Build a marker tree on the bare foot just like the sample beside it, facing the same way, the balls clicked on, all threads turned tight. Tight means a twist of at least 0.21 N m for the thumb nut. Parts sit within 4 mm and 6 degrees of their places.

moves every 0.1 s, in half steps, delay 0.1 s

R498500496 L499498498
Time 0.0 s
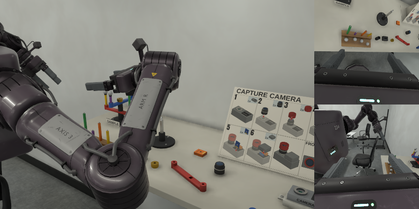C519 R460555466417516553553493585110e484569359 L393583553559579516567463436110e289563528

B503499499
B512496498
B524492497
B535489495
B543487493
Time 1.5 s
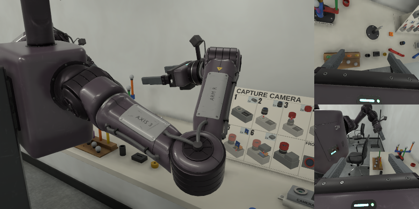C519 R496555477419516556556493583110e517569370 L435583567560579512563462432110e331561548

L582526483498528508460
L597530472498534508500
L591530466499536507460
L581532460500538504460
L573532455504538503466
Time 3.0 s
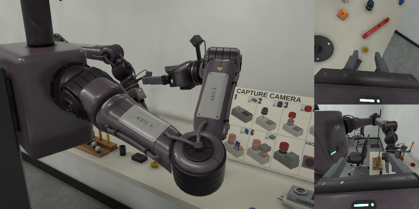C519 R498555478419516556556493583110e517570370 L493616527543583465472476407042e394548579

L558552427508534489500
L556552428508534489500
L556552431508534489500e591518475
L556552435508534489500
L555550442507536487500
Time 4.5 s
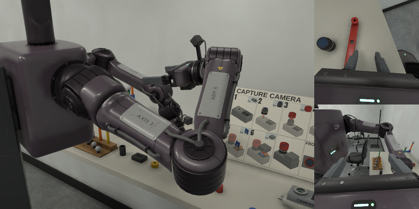C519 R498555478419516556556493583110e517569370 L526646494530582451414500449042e442559558

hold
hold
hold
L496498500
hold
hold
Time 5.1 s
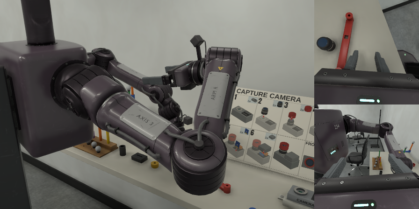C519 R498555477419516556556493583110e517569370 L526646494530582451414500449042e442559558

hold
R513516495498504496460 L483488519500496500500
R531536494493508492460 L467478539500488500500
R543560499489510488460 L450474562500478500500
R549580505487514484500e506474499 L435476577501472502500
R552590508484518484460 L432478583501470502500
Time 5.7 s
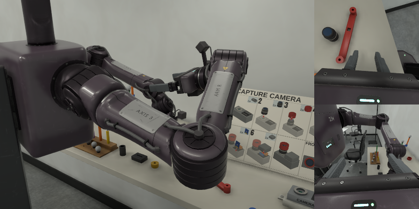C519 R507566477424525560561494579098e517562368 L518641504535582455421500439042e428557569

R552594508484518484460 L431480581501470502500
R551594506484516484466 L431480581501468502500e409484534
R551594506482516485500 L431482581501468502500e407484526
R550594509481516486500 L432484583501468502500e403486519
R550594512481516486500 L430484584501468502500e399486512
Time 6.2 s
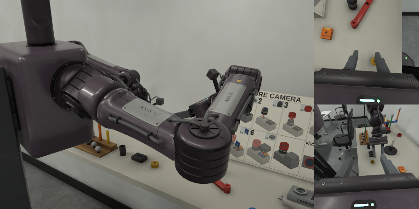C519 R522592479439544566572496569056e520565371 L500636527546583469443500418042e400553579

R550592512482518485500 L427484583501468502500
R550592509481518486500 L427484583501468502500
R549592507482516487500 L429486582501468502500
R550592509482516487500 L431488581501468502500
R552594508480516488500 L436490574499470503500
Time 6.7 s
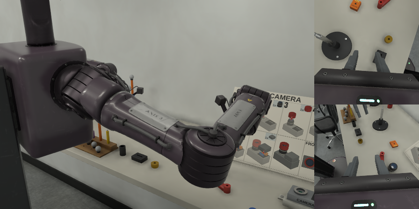C519 R537619482456562564581498558042e522572378 L480632551552584485472500404042e371551577

R549592507480516488500 L443494566499474503500
R544582505484514491500 L458500548501482502500
R536572503486512492500 L472506529501488502500
R523554501490508494500 L487504514
R513534499494504497500
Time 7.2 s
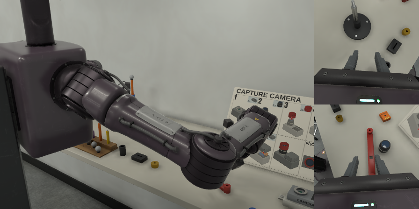C519 R549642484469575558588500548042e525578387 L469632565553585495490500400042e360551573

R507514501
R500504500
hold
hold
hold
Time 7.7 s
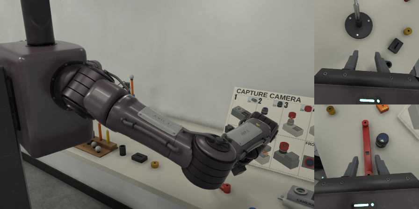C519 R551645484470577557588500547042e525579388 L469632565553585495490500400042e360551573

hold
R496496497
hold
hold
hold
R498512505
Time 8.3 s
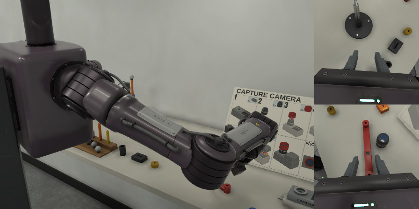C519 R551645484470577557588500547042e525579388 L469632565553585495490500400042e360551573

R499528510500502500500
R497536511
R493538508
R492532507
R495524503
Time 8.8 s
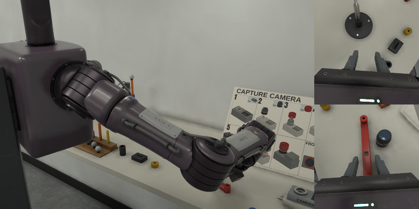C519 R550654487471577557589500546042e524583391 L469632565553585495490500400042e360551573

R496512502
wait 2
R499498498500500500460
R499498498500500500460
R499498498500500500460
hold
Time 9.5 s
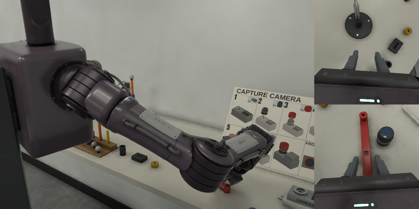C519 R550656487471577557589500546042e524583392 L469632565553585495490500400042e360551573

R497498499502500499469
hold
hold
hold
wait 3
R496474502
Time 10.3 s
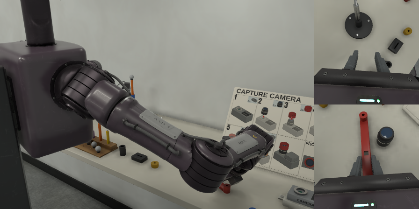C519 R550656487471577557589500546023e524583391 L469632565553585495490500400042e360551573

R495448507500498500500
R486428524500496500500
R474420544501492502500
R466426562501490502500e522484545
R460438572500488500500e525478555
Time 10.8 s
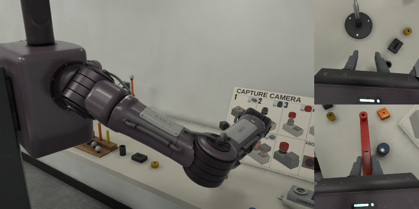C519 R546640494468577556587500550023e528579396 L469632565553585495490500400042e360551573

R455448580500488500500e524478564
R454454582502488499500e522476570
R454460582503486501500e515482578
R454464582503486501500e512480585
R452468583500488500500e509474591
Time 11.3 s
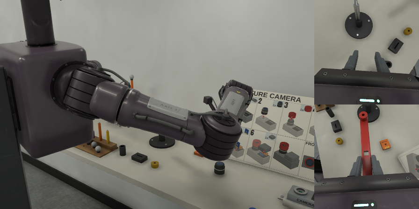C519 R534628517461576552580500560023e533573415 L469632565553585495490500400042e360551573

R453470585500488500500e501474593
R453470585502486499500e496464593
R452472583502486499500e489464597
R453472585502488499500
R450476584503488501500
